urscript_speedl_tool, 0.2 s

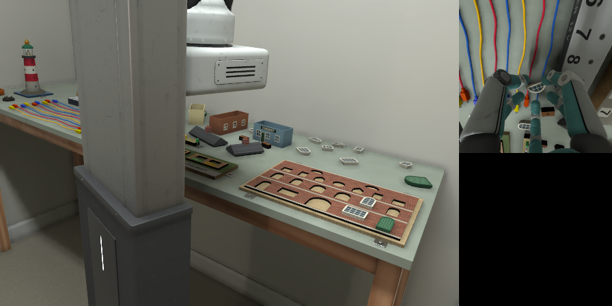R -442 359 1352, 0 100 0, 99 0 15, 43, tips 0 -30 146, 28 -9 146, 18 24 146, -17 24 147, -28 -9 146. Base. Camera 1244, 2 35 94, 100 -6 0

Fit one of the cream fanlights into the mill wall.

speedl(in_tool([0.002, 0.000, 0.033, 0.00, 0.00, 0.00]), a=5)
rq_move(185)
set_thumb([0.000, 0.000, 0.000])
set_index([0.000, 0.000, 0.000])
set_middle([0.000, 0.000, 0.000])
set_ring([0.000, 0.000, 0.000])
set_little([0.000, 0.000, 0.000])
set_base([0.000, 0.000, 0.00])
